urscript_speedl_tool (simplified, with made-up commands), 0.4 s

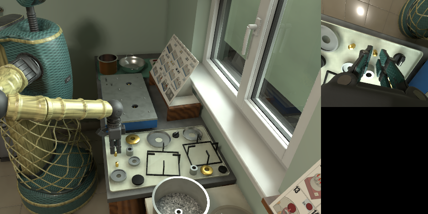R -167 949 1002, 0 100 0, -22 0 97, 22. Base. Camera 1006, 3 57 82, 100 -5 0

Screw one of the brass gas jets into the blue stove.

speedl(in_tool([0.002, 0.003, 0.045, 0.02, -0.01, 0.00]), a=5)
rq_move(206)
set_base([0.000, 0.000, 0.000])
